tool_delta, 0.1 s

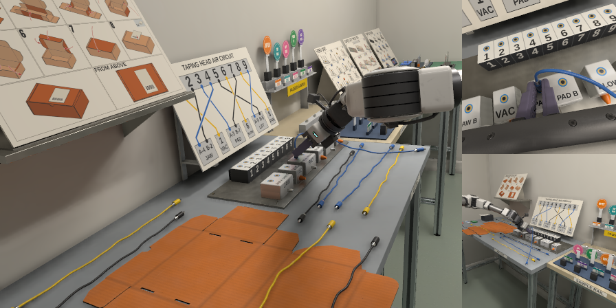R 159 387 1183, -60 68 43, 57 -2 82, 10. Base. Camera 458, -3 30 95, 100 9 0

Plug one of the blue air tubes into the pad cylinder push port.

R488501511500498500490 B500500500
